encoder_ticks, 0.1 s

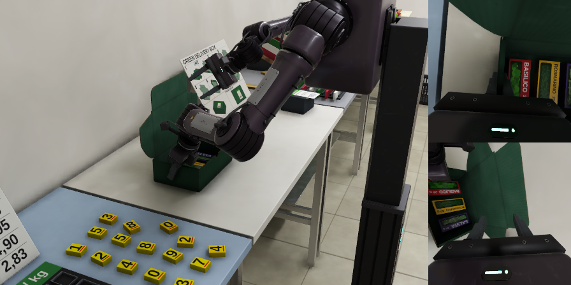R joints 64 45 -85 122 -35 -60 37, 521 -41 277, 77 22 -60, 63 -10 77, 60. L joints 25 34 -53 90 -36 -56 89, 519 141 41, 42 0 -91, 0 -100 0, 9. Torso joints 915. Base. Camera -213 1346 783, 40 -82 -41, -90 -44 0
2779,2560,1086,3438,1651,1363,2468,60,2333,2434,1448,3067,1635,1415,3058,9,915,0,0,2048

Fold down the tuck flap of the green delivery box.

2846,2560,1057,3431,1661,1407,2335,60,2333,2434,1448,3065,1635,1416,3057,0,915,0,0,2048
